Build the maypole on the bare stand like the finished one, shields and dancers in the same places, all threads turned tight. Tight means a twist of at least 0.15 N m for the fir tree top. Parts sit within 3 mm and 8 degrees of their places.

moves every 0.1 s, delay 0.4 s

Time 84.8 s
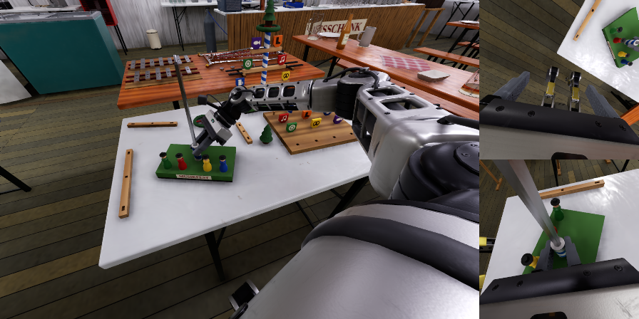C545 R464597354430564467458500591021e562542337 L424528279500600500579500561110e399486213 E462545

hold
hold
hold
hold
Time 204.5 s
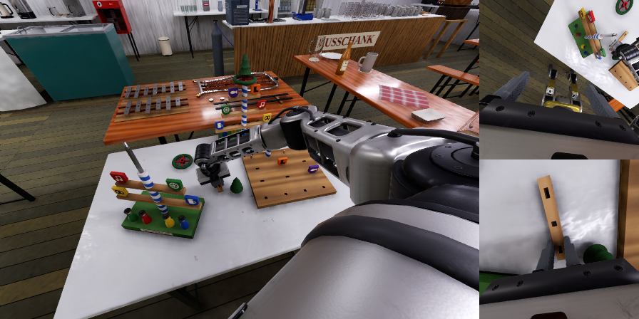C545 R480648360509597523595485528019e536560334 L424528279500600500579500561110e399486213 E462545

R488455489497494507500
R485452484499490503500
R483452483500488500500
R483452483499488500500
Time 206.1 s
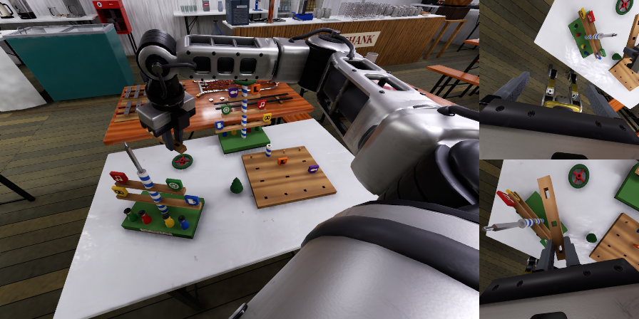C545 R457571336482598511550500587019e538525339 L424527279500600500579500562110e399485213 E462545

R484499482500489499500
R489505487499494499500
R494506492499497499500
R497504497500498500500
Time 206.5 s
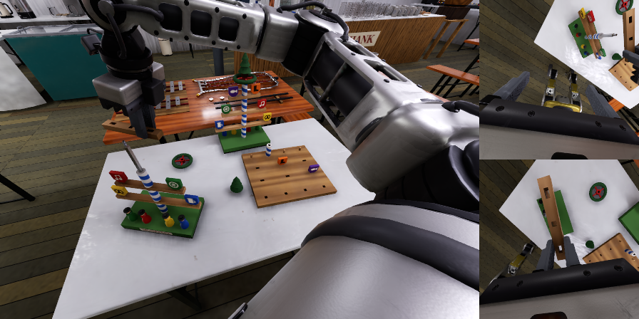C545 R448558326480598505521499598019e528520337 L424527279500600500579500561110e399485213 E462545

hold
R500500500
hold
hold
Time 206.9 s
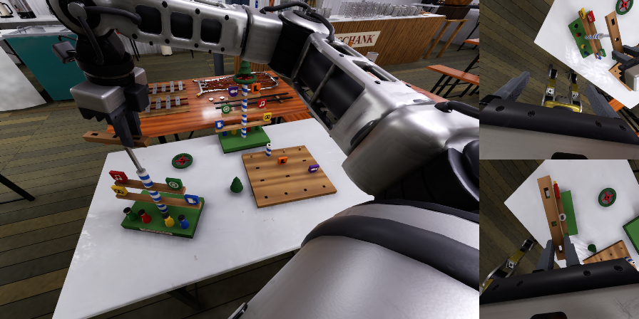C545 R445560322481598503514500599019e524521336 L424527279500600500579500561110e399485213 E462545

hold
R500501506
R499502511
R499505511499500501500
R499508508
R500511504
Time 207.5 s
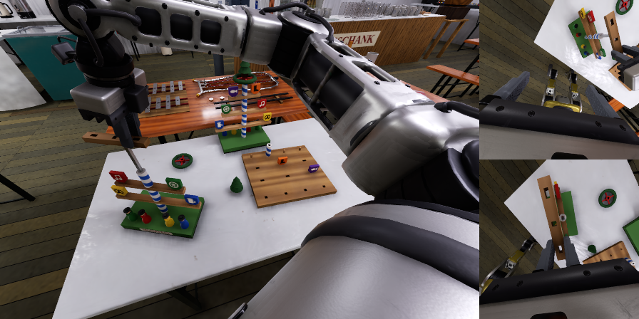C545 R445560323481598503514499599019e524521337 L424527279500600500579500561110e399485213 E462545

R500513501
R500514500
R500516500
R500524500
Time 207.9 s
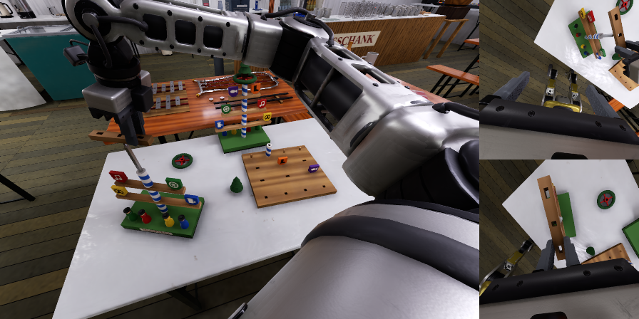C545 R445564326480598502514501599019e525523337 L424527279500600500579500562110e399485213 E462545

R500533500
R500536500
R500533500
R500525500
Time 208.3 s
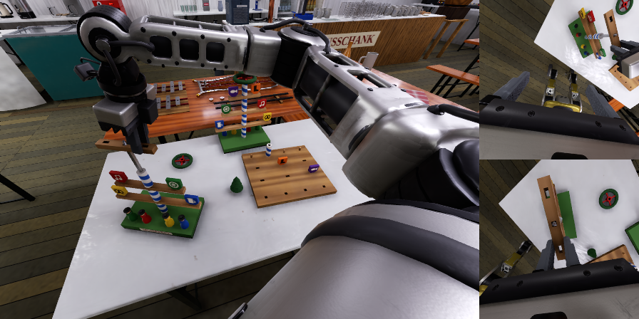C545 R445572326480598502514500599019e526527338 L424527279500600500579500562110e399485213 E462545

R500516500
R500509500
R500505500
hold
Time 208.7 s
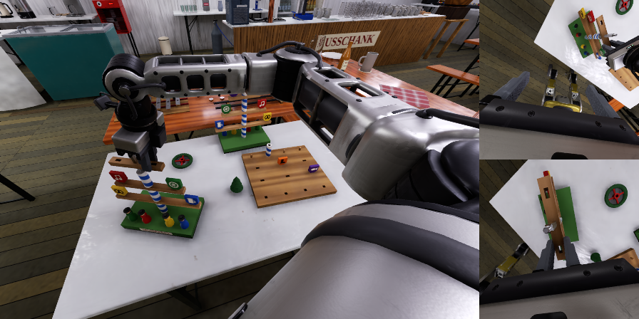C545 R445586326480598502514500599019e526534338 L424527279500600500579500562110e399485213 E462545

hold
R500501500500500499510
hold
hold
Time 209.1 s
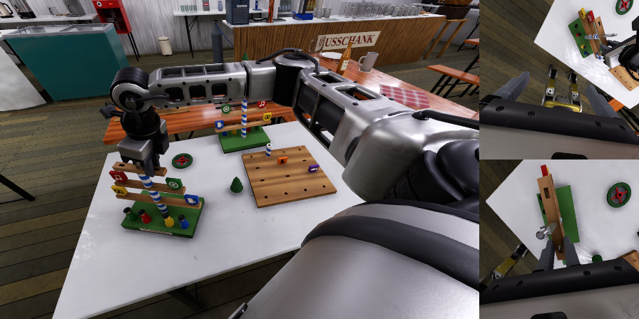C545 R444588326480598502514500599019e526535338 L424527279500600500579500561110e399485213 E462545

hold
hold
hold
R502494500 L498504496500496499500
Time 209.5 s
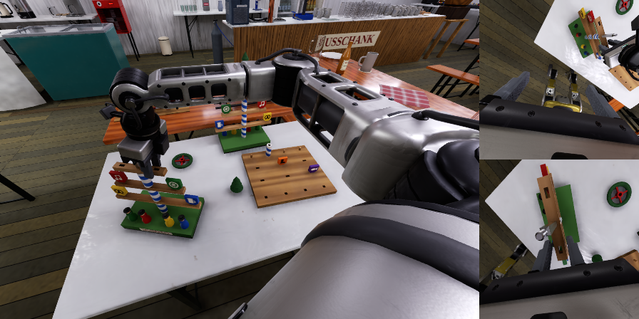C545 R444589326481598502514500599029e526535338 L424527279500600500579500561110e399485213 E462545

R504487500 L495510491500492499500
R506481501 L490519484500485498500
R510479502500501500500 L486526478500478496500
R518487506500504500500 L484531474500474495500
R526498511500507501533 L483533471500472495500e487518463
R536506516500509501500 L483533471500472496500
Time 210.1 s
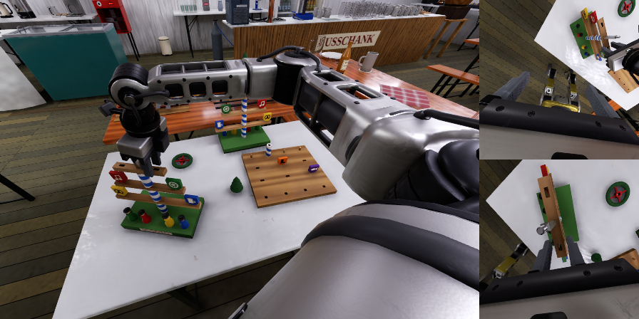C545 R446585326481598502514500599029e527533338 L423530276501600500573499568110e396488208 E462545

R543510520501511501500 L483533471500472496500
R546513522501512501500 L482533472500471495500
R546515522500513501500 L481533472500471495500
R545516523500513502500e547502491 L482533472500472495500
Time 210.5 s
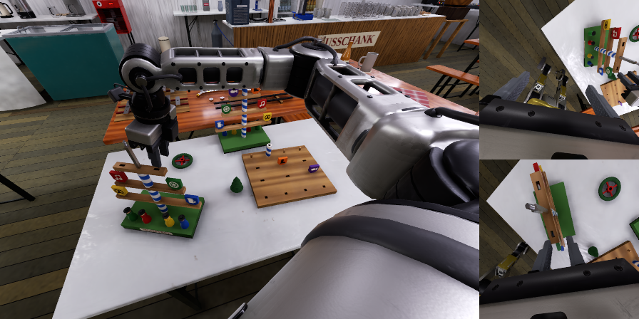C545 R455581330480598504522500598056e540532340 L415544264508600502540495592110e390496192 E462545

R544519524501514502500 L482534472499472495500
R543521524501515501500 L482534472499471496500
R542524525501515501500 L481533472500471496500
R540526525501515501500 L481533472500472496500
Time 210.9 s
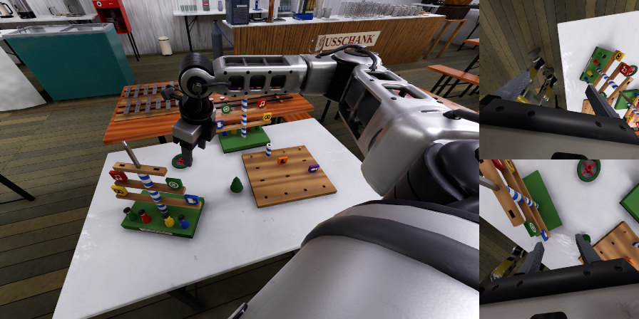C545 R475587339479597509540500592062e562534337 L407559252514599508496493600110e388511174 E462545

R539527525501515501500 L482532472499473496500
R538528525502515501500 L484529475499476496500
R538528525502516501500 L486524479500479497500e519520477
R539527525501516501500 L490518485500485498500e514511485
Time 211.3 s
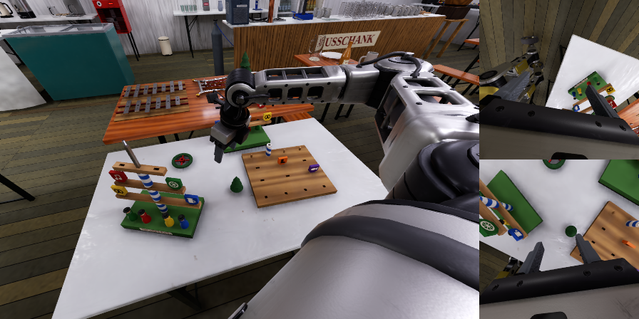C545 R494596350479597515559500580062e578536331 L399574239516598514453495588110e392528158 E462545

R540527526501516501500 L493512491500490499500
R541527525502516501500 L496506495500494499500
R541525524502516501500 L498503497
R541524524502516501500 L499501499500499500500
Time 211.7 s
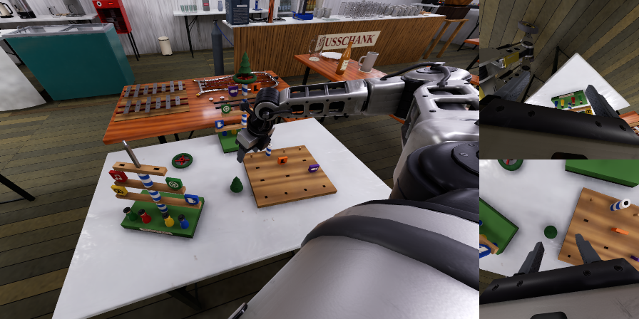C545 R511609362482596522577500564062e588538325 L393586229516597520425499566110e400539147 E462545

R540523524502515500500
R536520520502513500500
R530517516502511500500
R522512512501508500500
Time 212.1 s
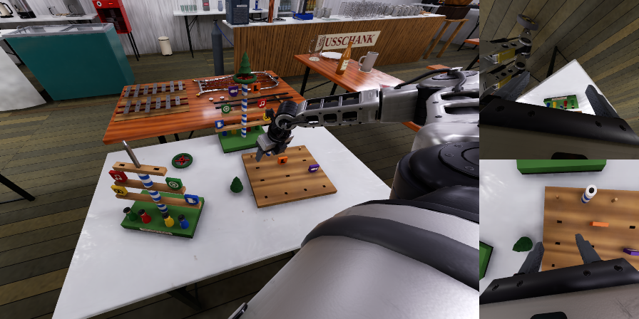C545 R530620373486595528590500543062e592538321 L391589227516597521420500561110e402540146 E462545

R513508508501505500500
R507504505501503500500
R504502503
R502501501500501500500
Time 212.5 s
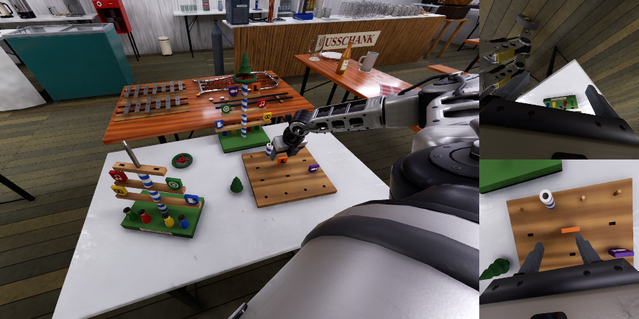C545 R545629381492594532597500525062e593539321 L391588227516597521420500560110e402540146 E462545

hold
hold
hold
hold
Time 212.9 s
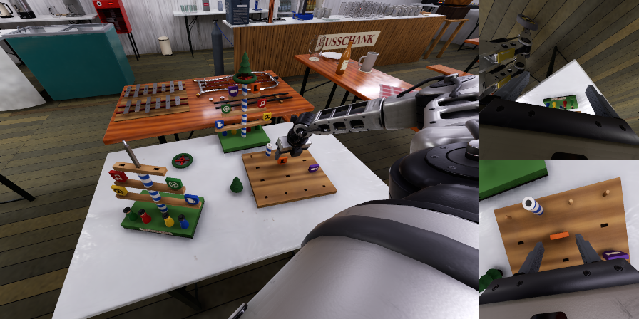C545 R548631383493594533598500521062e593539321 L391588227516597521420500560110e402540146 E462545

R500505502
R500511504
R499517505e489504509
R499520506e487506509
R499515506
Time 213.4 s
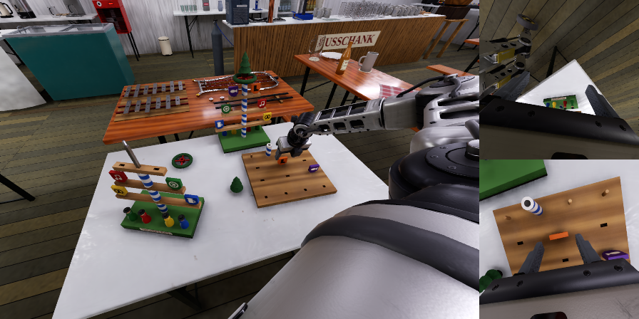C545 R548632383493594533598500521062e592540321 L391588227516597521420500560110e402540146 E462545

R500512503
R499506503
R500504501
hold
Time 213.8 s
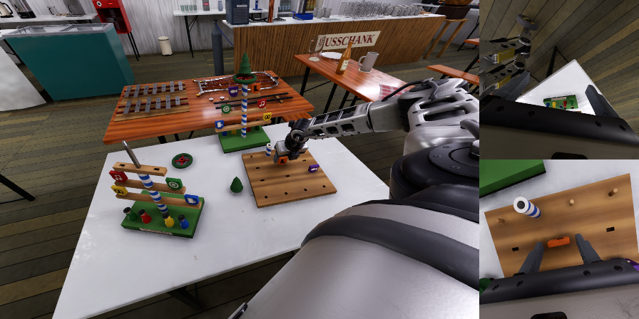C545 R548640386493594533598500521062e587543324 L391589227515597521420500560110e402540146 E462545

R500500500
R499500500500500500460
R500500500500500500460
R500500500500500500460
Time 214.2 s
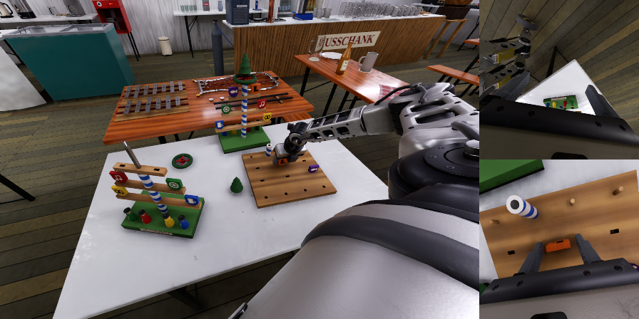C545 R548642386493594533598500521062e586544325 L391589227516597521420500560110e402540146 E462545

R500499500500500500490
R500499500500500500490
R500500501500500500490
hold
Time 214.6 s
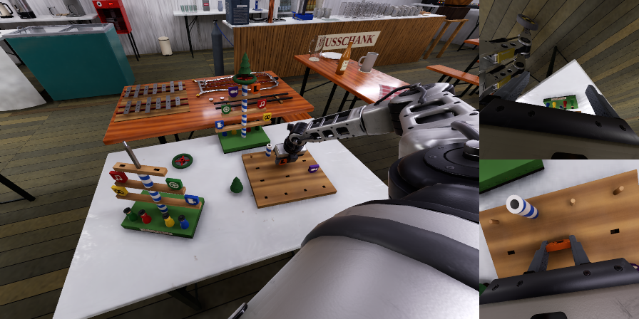C545 R547642386493594533598500521039e586544325 L391589227516597521420500560110e402540146 E462545

R500500500
hold
hold
hold
